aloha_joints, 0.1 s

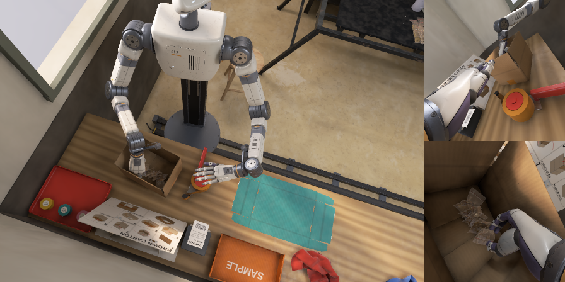R joints 18 25 -34 99 16 -78 23, 515 -175 871, -18 -12 -98, 97 17 -20, 27, tips 15 26 124, 24 68 125, 7 68 125, -10 40 66, -22 39 59. L joints 17 28 -7 86 88 -80 -72, 523 191 963, 10 -41 -91, -21 88 -42, 30, tips 56 -104 74, 27 -144 97, 5 -153 102, -18 -145 97, -40 -123 85. Torso joints 838. Base. Camera 875 156 2241, -38 0 -92, -14 99 6
[0.301, 0.482, -0.121, 1.497, 1.532, -1.389, -1.263, 0.31, 0.056, -0.104, 0.074, 0.027, -0.144, 0.097, 0.005, -0.153, 0.102, -0.018, -0.145, 0.097, -0.040, -0.123, 0.085, 0.317, 0.430, -0.585, 1.723, 0.285, -1.364, 0.398, 0.28, 0.015, 0.026, 0.124, 0.024, 0.068, 0.125, 0.007, 0.068, 0.125, -0.010, 0.040, 0.066, -0.022, 0.039, 0.059, 0.838, 0.000, 0.000, 0.000]

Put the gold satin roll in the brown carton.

[0.301, 0.482, -0.121, 1.498, 1.532, -1.389, -1.262, 0.31, 0.056, -0.104, 0.074, 0.027, -0.143, 0.098, 0.005, -0.154, 0.102, -0.018, -0.145, 0.097, -0.040, -0.122, 0.086, 0.295, 0.470, -0.548, 1.861, 0.296, -1.384, 0.416, 0.28, 0.015, 0.026, 0.124, 0.024, 0.068, 0.125, 0.007, 0.068, 0.126, -0.010, 0.040, 0.066, -0.021, 0.040, 0.059, 0.838, 0.000, 0.000, 0.000]
